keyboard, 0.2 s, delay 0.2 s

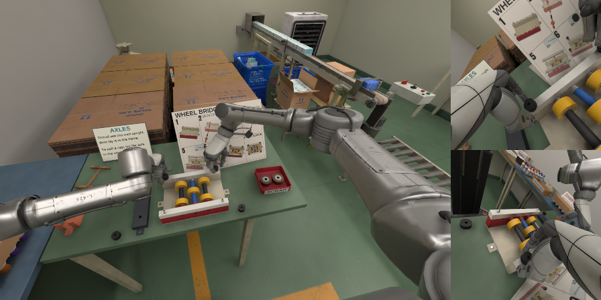R -33 579 499, 0 100 0, -71 0 -70, 17, tips 15 26 134, 18 72 135, 7 47 80, -11 43 72. L -252 579 451, 0 100 0, 13 0 -99, 18, tips 15 -27 134, 16 -76 135, 7 -47 80, -11 -43 72. Base. Camera 665, 0 69 72, 100 0 0

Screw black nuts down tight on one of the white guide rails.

R> s1 z2 L> s1 x1
